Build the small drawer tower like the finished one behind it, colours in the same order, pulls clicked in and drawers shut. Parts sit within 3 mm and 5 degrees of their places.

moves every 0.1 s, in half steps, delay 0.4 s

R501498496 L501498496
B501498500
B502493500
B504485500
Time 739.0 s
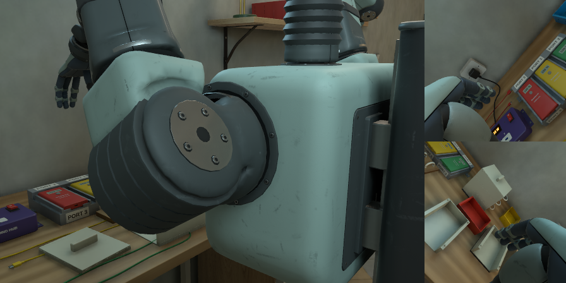C512 R555525497500600500424500565081t513490603i518589604m503590605r489590602e545450436 L431522455499600500576501435080t513510603i518411604m503411605r489410602e469461371

B506477500
R504502505 B509470499
B511463499
B513457499
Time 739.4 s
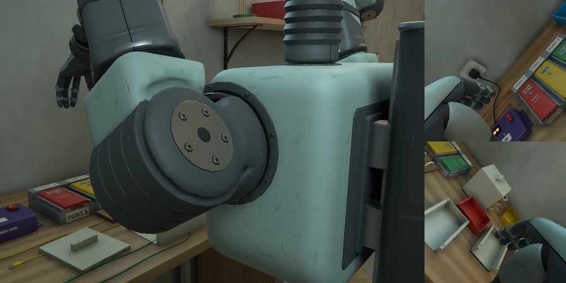C512 R555525498501600500424500565081t513490603i518589604m503590605r489590602e545450437 L431522456499600501576501435080t513510603i518411604m503411605r489410602e469461372

B514452500
B515447500
B516443499
B517440499
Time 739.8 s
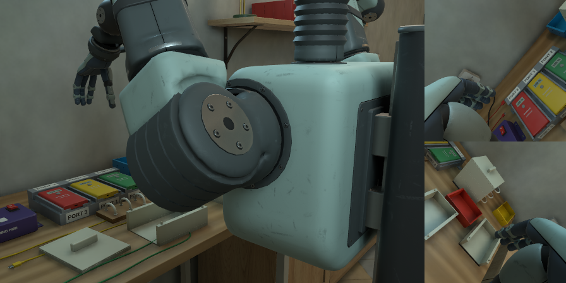C512 R561525512500600500424501565081t513490603i518589604m503590605r489590602e551450448 L437522469499600500576501435080t513510603i518411604m503411605r489410602e474461383

B518437499
L499500498 B518436499
B518435499
B518437499
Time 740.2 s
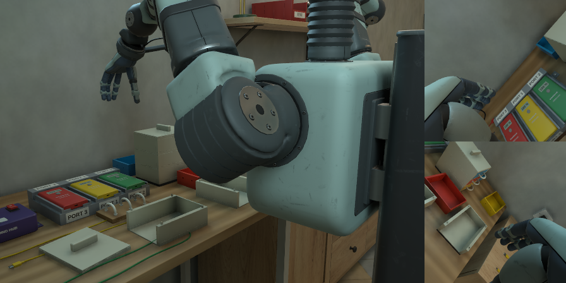C512 R571525533500600500424501565081t513490603i518589604m503590605r489590602e560450468 L447522491499600500576501435080t513510603i518411604m503411605r489410602e483461404

B518438499
B517440499
B516443500
B515448500
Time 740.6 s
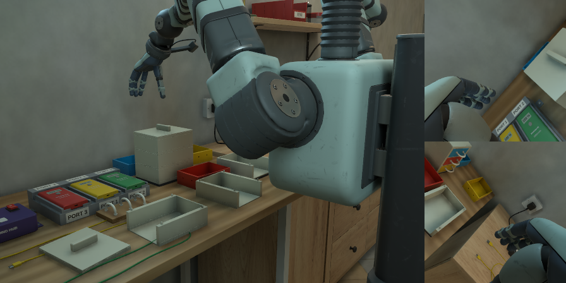C512 R584525558500600499424501565081t513490603i518589604m503590605r489590602e572450493 L459522517499600500576501435080t513510603i518411604m503411605r489410602e495461429

B514453499
B512459499
B510465499
B508472500
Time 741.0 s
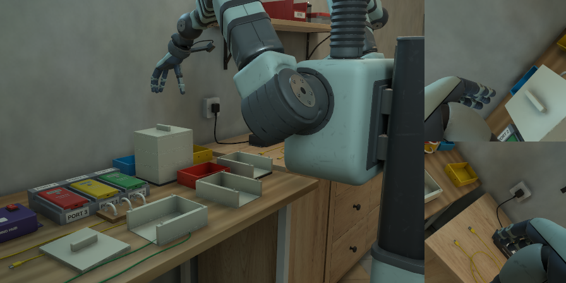C512 R595525581500600499425501566081t513490603i518589604m503590605r489590602e583450517 L470522540499600500576501435080t513510603i518411604m503411605r489410602e506461452

B506479500
B504486500
hold
hold
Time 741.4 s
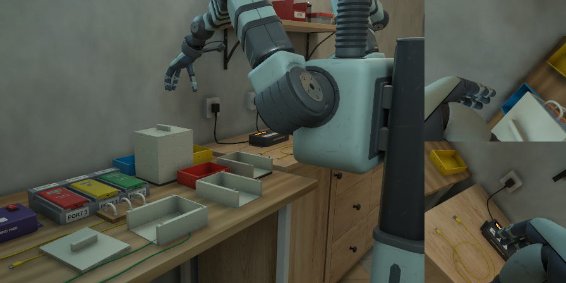C512 R602525597500600499425501566081t513490603i518589604m503590605r489590602e591450533 L478522556499600500575501434080t513510603i518411604m503411605r489410602e514461469

hold
hold
hold
hold
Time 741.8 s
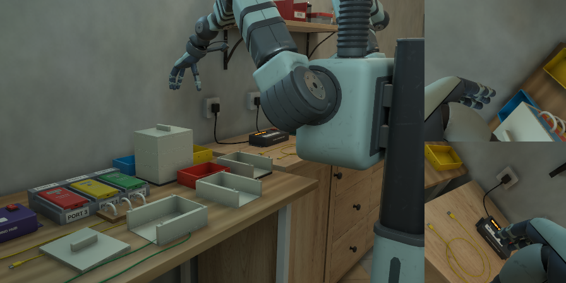C512 R605525602500600499425501566081t513490603i518589604m503590605r489590602e594450539 L480522560499600500575501434080t513510603i518411604m503411605r489410602e517461475

R487504497t500503501i500497501m500497500r500497500
R467506495t500506501i500494501m500493500r500493500
R438514492t500509501i500491501m500491500r500491500
R415522492t500510500i500490500m500490500r500490500
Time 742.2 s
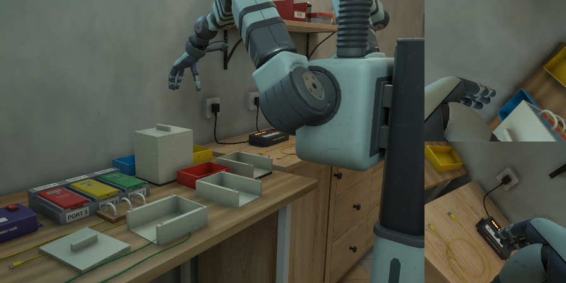C512 R604525601500600500425501566081t513490603i518589604m503590605r489590602e594450539 L480522560499600500575501434080t513510603i518411604m503411605r489410602e517461475

R399530495t500511500i500490500m500489500r500490500
R395532496t500511500i500490500m500489500r500489500
R395536494t500511500i500490500m500489500r500489500
R396536493t500511500i500489500m500489500r500489500
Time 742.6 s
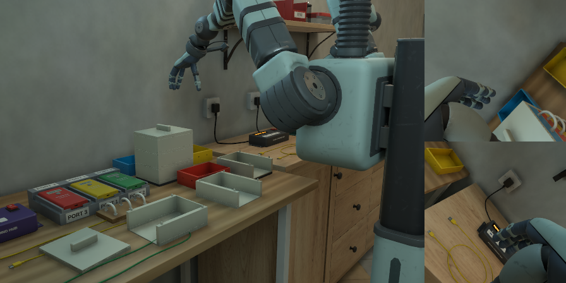C512 R595527601500600500425501566071t513497605i518581606m503582605r490582602e589451538 L480522560499600500575501434080t513510603i518411604m503411605r489410602e517461475

R396540493t500511500i500490500m500489500r500490500e445528480
R397542495t500508499i500496499m500498499r500495500e461520480
R399544495t500498500i500499500m500499500r500499500e477512484
R399544495502498499500t500499500i500498500m500498500r500498500e485508490
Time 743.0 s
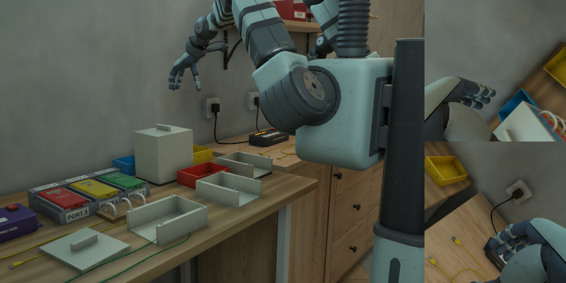C512 R573535600500600499425501566045t513511605i518568606m503568605r490568602e574456535 L480522560499600500575501434080t513510603i518411604m503411605r489410602e517461475

R399546495t500501500i500499500m500500501e490508501
R401548494t501516497i500492498m500497499e492510510
R401550494t500501500i500499500m500498500e491514521
R401552494t500502500i500499500e490518532
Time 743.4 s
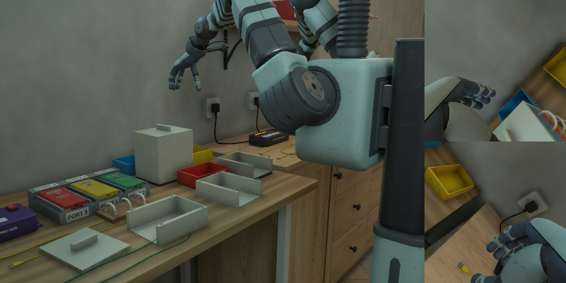C512 R552544599500600499425501566032t513517604i518561605m503562605r490561602e566460531 L480522560499600500575501434080t513510603i518411604m503411605r489410602e517461475

R401552494t500495501i500503501e490524540
R401552494e480536539
R401552494e473546539
R403552494500498500500t500499500e463556531
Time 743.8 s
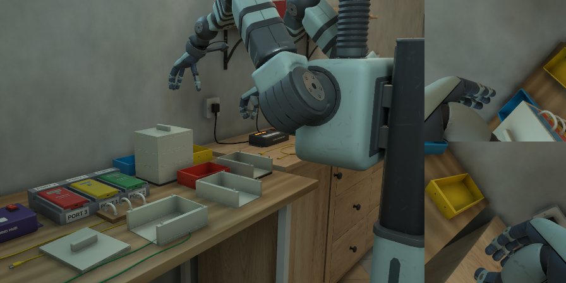C512 R531555599500600500424501565022t513523604i518557605m503559605r490559602e564462532 L480522560499600500575501434080t513510603i518411604m503411605r489410602e517461475

R403552494e455566525
R405552493e460568528
R428550495e470562527 L501498496
R458546497
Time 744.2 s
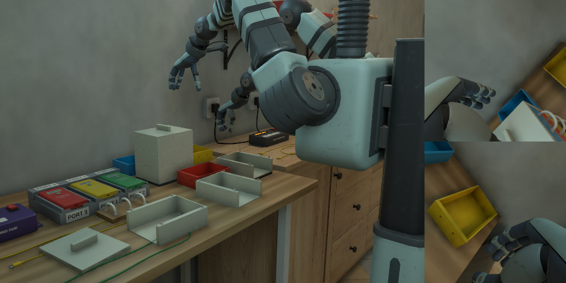C512 R510566598500600499424501565026t513521604i518559605m503559605r490559602e560468539 L480522560499600500575501434080t513510603i518411604m503411605r489410602e517461475

R482528497
hold
R501498498
hold
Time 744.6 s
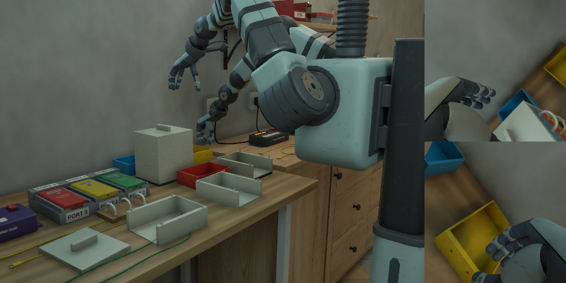C512 R493577598500600499424501565026t513520604i518559605m503559605r490559602e553481544 L479522560499600500575501434080t513510603i518411604m503411605r489410602e517461475

Rt500501500i500498500m500498500r500498500
R497504497i500499500m500499500
R496512495501500502500t500506499i500496499m500498499r500498500
R496526493t500502500i500498500m500499500
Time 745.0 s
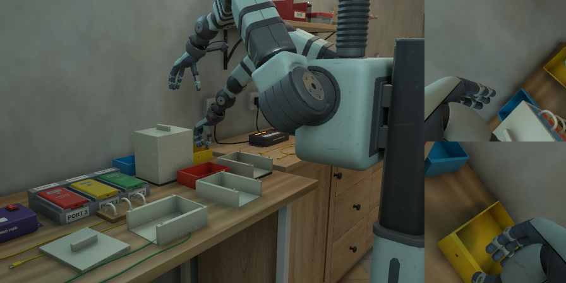C512 R491579597500600499424500565026t513520604i518559605m503559605r490559602e551484545 L480522560499600500575501434080t513510603i518411604m503411605r489410602e517461475

R496536495t500502500i500498500m500499500
R499540496t500498501i500500501
R499536498t500502500i500499500
R501526498t500499500i500501500
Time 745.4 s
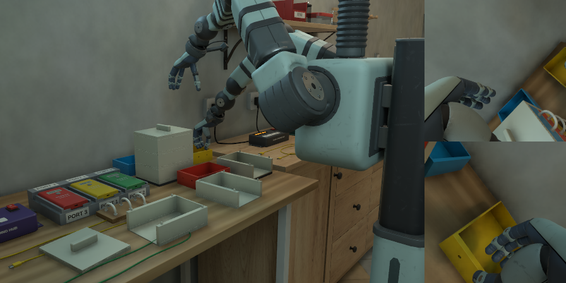C512 R490581597499600500424500565021t513523604i518556605m503557605r490557602e550486545 L480522560499600500575501434080t513510603i518411604m503411605r489410602e517461475

R501514498
R502504499i500501500
hold
hold
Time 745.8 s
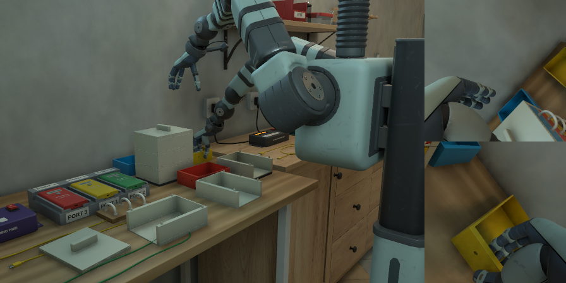C512 R490590597499600500424500565020t513524604i518555605m503556605r490557602e549491547 L480522560499600500575501434080t513510603i518411604m503411605r489410602e517461475

Rt500501500i500498500m500499500r500498500
Rt500504500i500495500m500495500r500495500
Ri500495500r500495500
Rt500504500i500494500m500495500r500495500
Rt500503500i500494500m500495500r500495500
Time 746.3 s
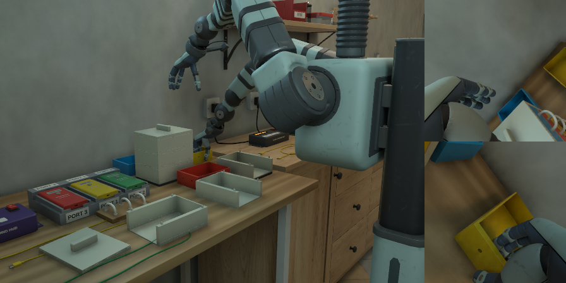C512 R490591597499600500424500565022t513522604i518556605m503556605r490557602e548493547 L480522560499600500575501434080t513510603i518411604m503411605r489410602e517461475

Rt500503500i500494500m500495500r500495500
Rt500503500i500494500m500495500r500495500
Rt500504500i500494499m500495500r500494500
Rt500499500i500499499m500495500
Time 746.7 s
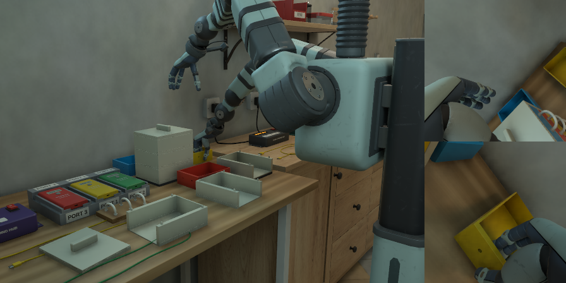C512 R490591597499600500424500565011t513527604i518550606m503551605r490551602e548493547 L480522560499600500575501434080t513510603i518411604m503411605r489410602e517461475

Rt500504499i500496499m500500499r500494500
Rt500509497i499494498m500500499
Rt501513496i499492497m500500499
R501500498502498501500m500499499r501497498
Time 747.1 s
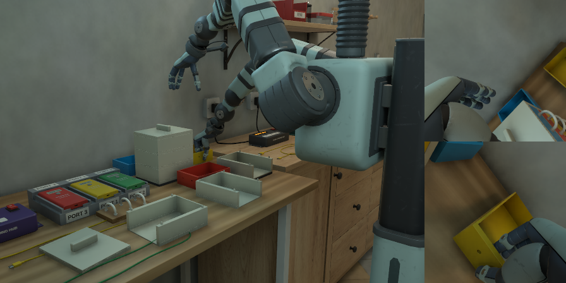C512 R490591597499600500424500565005t513528605i518545606m503545605r490544603e548493547 L480522560499600500575501434080t513510603i518411604m503411605r489410602e517461475

R501498498505498503500t501513496m500498499r501496498
R501496496508496506500r501497498
R503492495514492513500i500492497r500498499e503496503
R503484495519490517500t500512496e508490508
